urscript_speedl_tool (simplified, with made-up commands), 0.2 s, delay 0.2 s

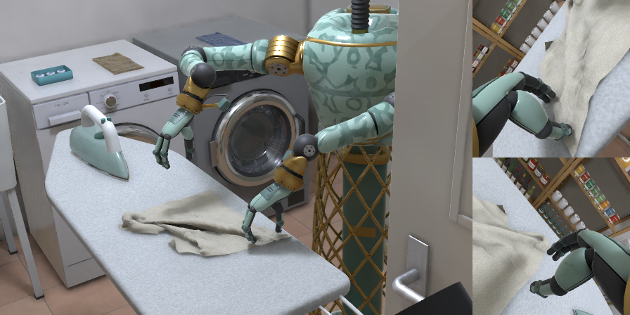R -170 642 1375, 0 100 0, -80 0 -59, 49, tips 13 8 105, 18 70 105, 3 70 105. L 18 740 1202, 1 100 1, 91 -1 41, 49, tips 13 -8 104, 18 -70 105, 3 -70 105. Camera 1642, -2 42 91, 100 6 0

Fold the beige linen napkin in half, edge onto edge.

right: speedl(in_tool([-0.003, -0.073, 0.156, 0.00, -0.01, 0.12]), a=5)
right: rq_move(99)
right: set_thumb([0.000, 0.000, 0.000])
right: set_index([0.000, 0.000, 0.000])
right: set_middle([0.000, 0.000, 0.000])
left: speedl(in_tool([0.002, 0.001, -0.001, 0.00, 0.00, 0.00]), a=5)
left: rq_move(99)
left: set_thumb([0.000, 0.000, 0.000])
left: set_index([0.000, 0.000, 0.000])
left: set_middle([0.000, 0.000, 0.000])
